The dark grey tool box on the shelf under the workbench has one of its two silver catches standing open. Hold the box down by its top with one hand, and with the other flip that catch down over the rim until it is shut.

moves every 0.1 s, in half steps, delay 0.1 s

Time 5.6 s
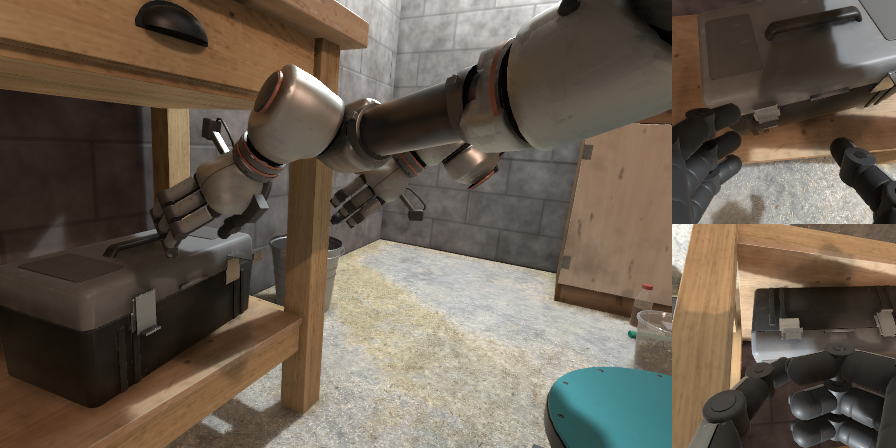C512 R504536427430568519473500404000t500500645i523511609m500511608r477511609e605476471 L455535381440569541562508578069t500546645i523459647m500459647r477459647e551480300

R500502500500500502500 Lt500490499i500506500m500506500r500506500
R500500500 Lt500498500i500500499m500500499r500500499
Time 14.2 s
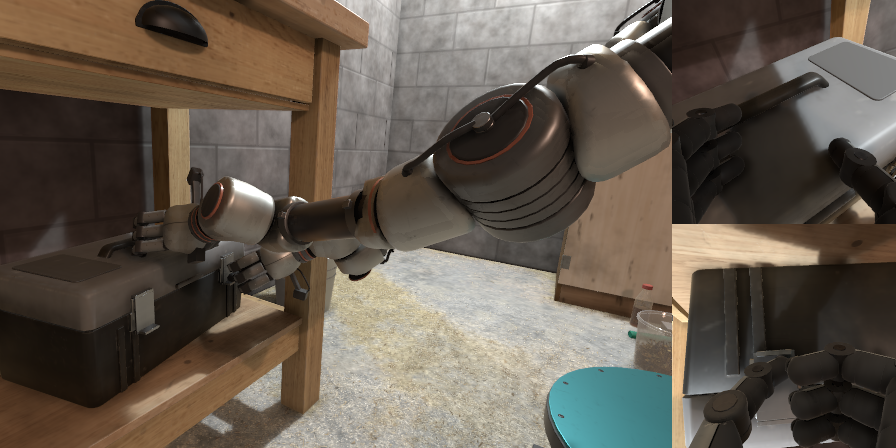C512 R454571437415550518479499402000t500496648i523511609m500511608r477511609e577507440 L430548414433539563573522564068t500545644i523459647m500459647r477461646e537505332

R532490496 L509492496t500502501i500502500m500502500r500504500
R543488491499502496500t500495502 L511476495t500496501i500504500m500504500
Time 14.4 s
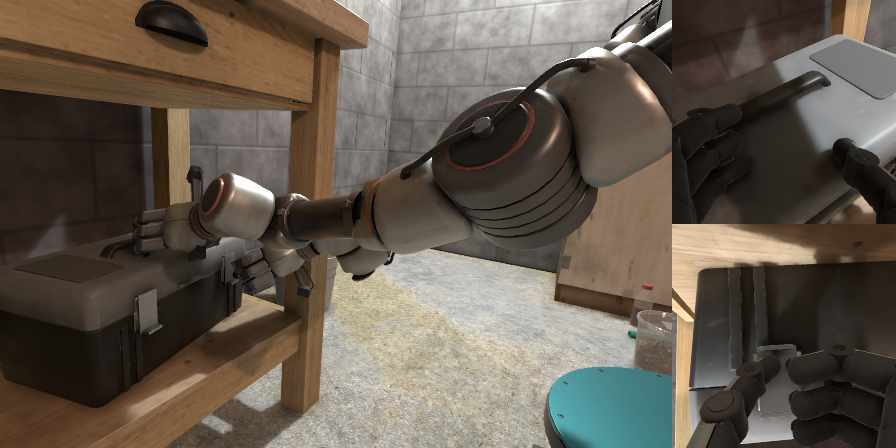C512 R457570438415550519478500402007t500486652i523511609m500511608r477511609e580509445 L430548413433541562574522564073t500550645i523459647m500459647r477466646e537505330

R553488489499502494500t500509496 L529466484t500500502i500495502m500495502r500489503e503518439
R557488488500500492500t500513494 L551472466t500516502i500483502m500483502r500472503
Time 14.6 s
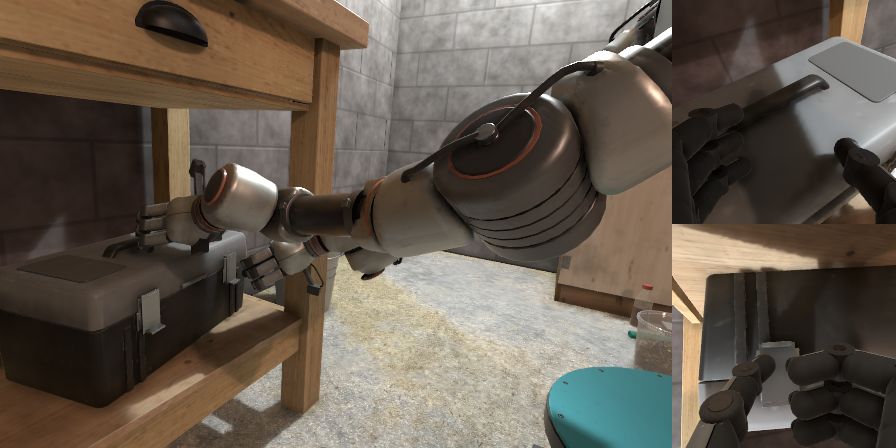C512 R462569437417552519478499403010t500484653i523511609m500511608r477511609e585512451 L432545413434542562574522564069t500548645i523461647m500461647r477467646e537507327

R556490486499500490500t500513494 L573484453t500527500i500468500m500468500r500466501
R556490486498500490500 L587490445t500523499i500475499m500475499
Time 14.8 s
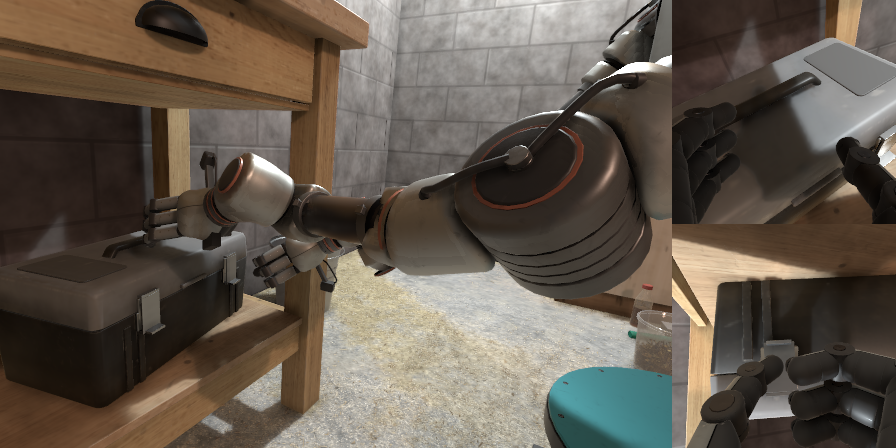C512 R468567435418555519478500402001t500492649i523511609m500511608r477511609e589514456 L439542408434542562574522564088t500556647i523450649m500450649r477450649e539510317

R555488488498500490500t500506496 L590496440t500513498r500485498e554544406
R551490489497500488500 L590500440t500508498i500492498m500492498r500490498e556534411
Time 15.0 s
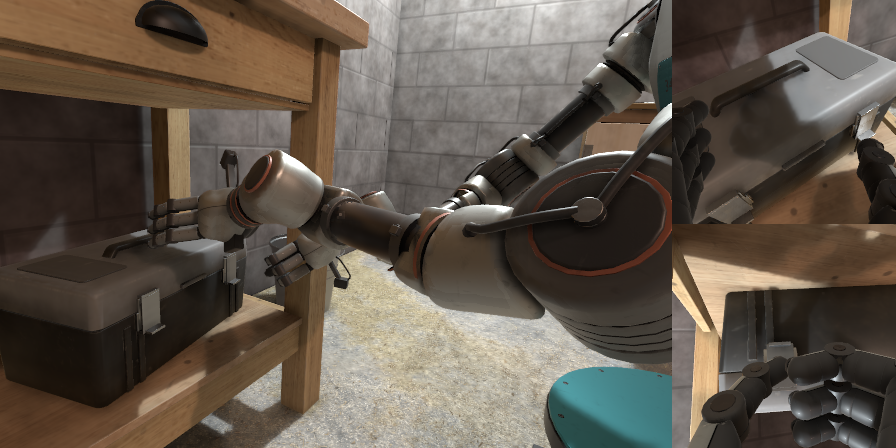C512 R475566434420558518478500402000t500497647i523511609m500511608r477511609e593516460 L449541402434542562574522564121t500571646i523432648m500432648r477434648e544516307

R547492488498500490500t500503498 L588502442r500494499e560530419
R543494489498500492500 L585502445t500502499e560524427
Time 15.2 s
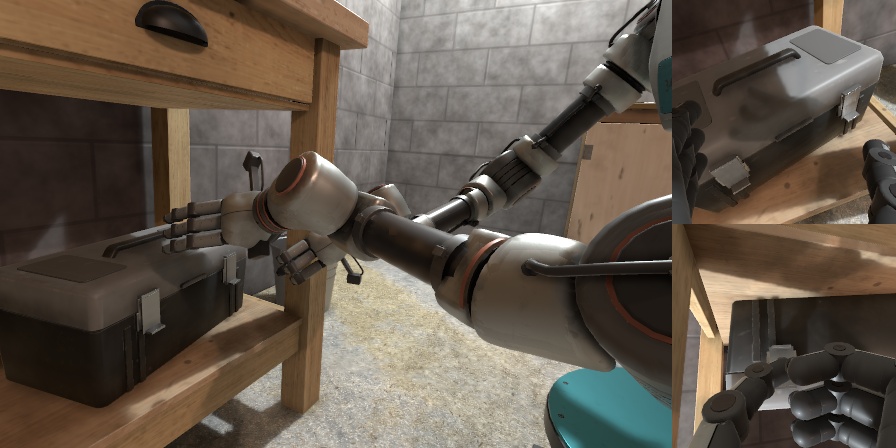C512 R480565433423561517478500402000t500499645i523511609m500511608r477511609e597516464 L459541395434542562574522564126t500574646i523429647m500429647r477428647e551520297

R533496494 L569502456e549516442
R521496495500500498500 L548502469e535510460
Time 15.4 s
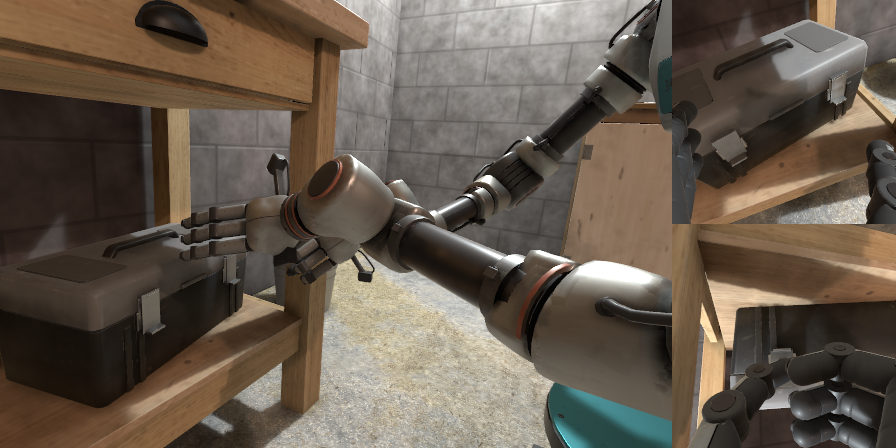C512 R485564431424563517478500402000t500500645i523511609m500511608r477511609e599517466 L468541390434542562574522564126t500576645i523427647m500427647r477426647e557523289

R512500497 L525504485
L507502496t500501500
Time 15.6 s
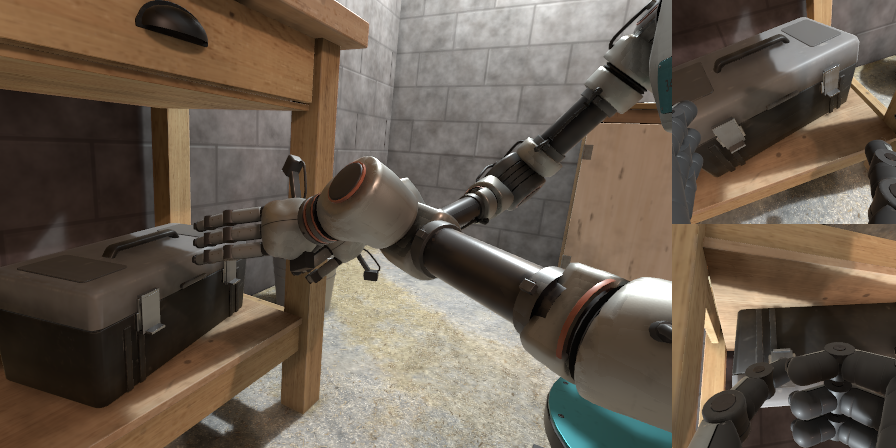C512 R487564431425564516478500402000t500500645i523511609m500511608r477511609e601517467 L473541387434542562574522564126t500575645i523427647m500427647r477426647e561524284

hold
R500500500
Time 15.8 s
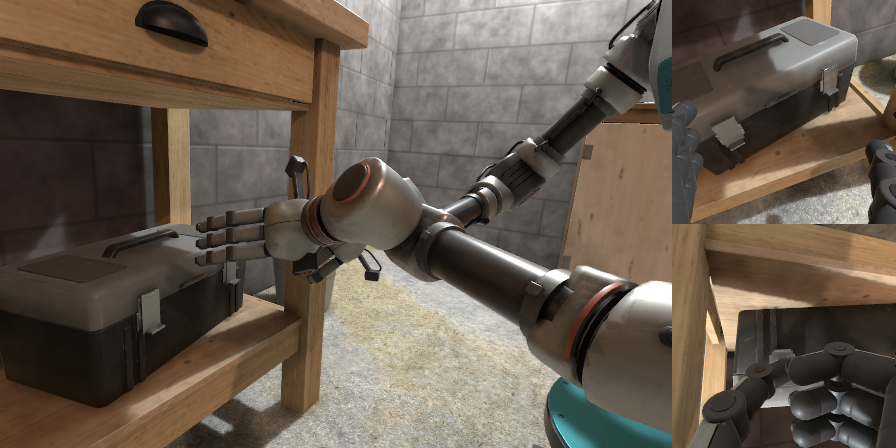C512 R487564431425564517478500402000t500500645i523511609m500511608r477511609e601517467 L473541387434542562574522564126t500576645i523427647m500427647r477426647e562524284

hold
hold
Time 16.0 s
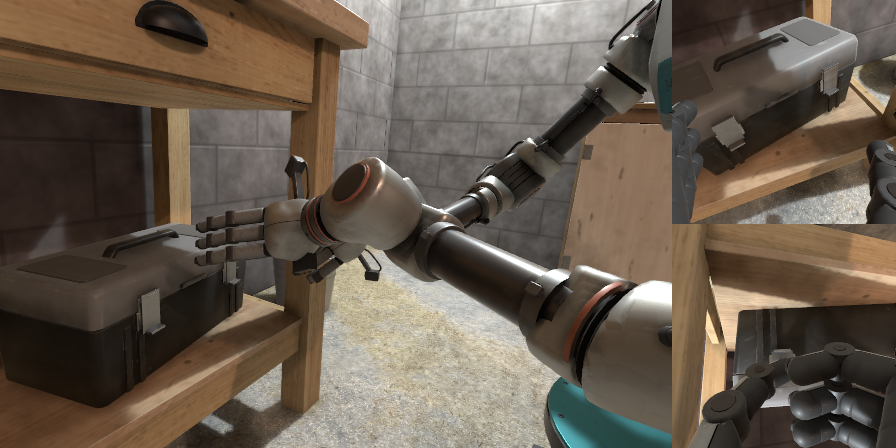C512 R487564431425564517478500402000t500500645i523511609m500511608r477511609e601517467 L473541387434542562574522564126t500576645i523427647m500427647r477426647e562524284

hold
hold
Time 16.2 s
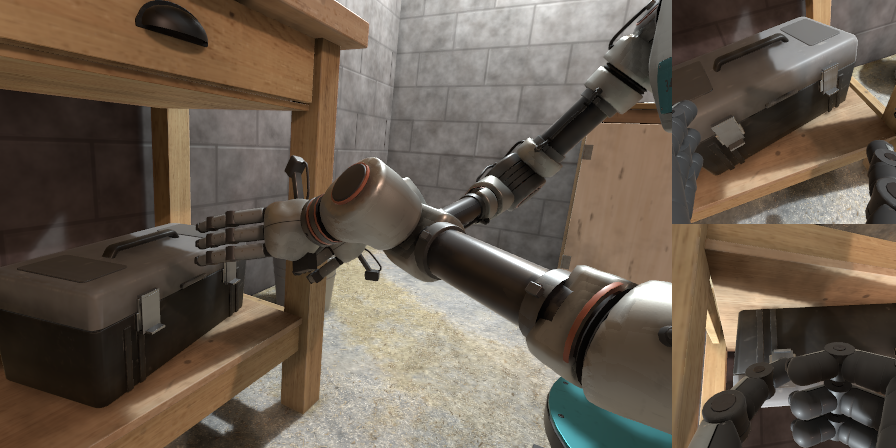C512 R487564431425564517478500402000t500500645i523511609m500511608r477511609e601517467 L473541387434542562574522564126t500576645i523427647m500427647r477426647e562524284

hold
hold
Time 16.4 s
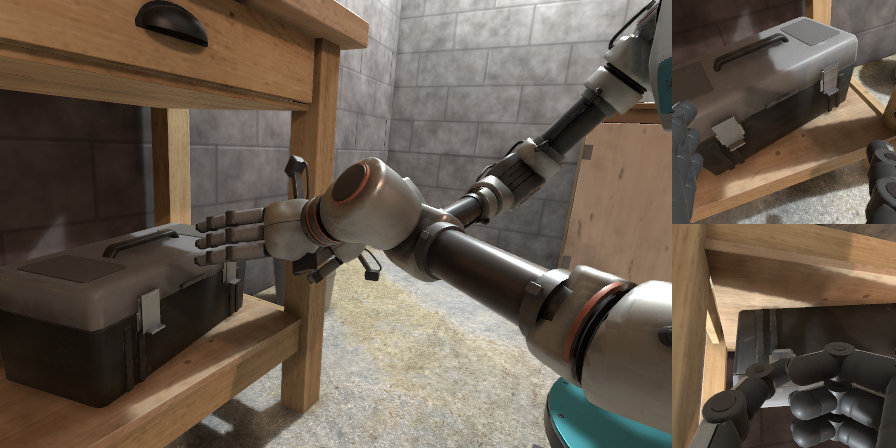C512 R487564431425564517478500402000t500500645i523511609m500511608r477511609e601517467 L473541387434542562574522564126t500576645i523427647m500427647r477426647e562524284

done
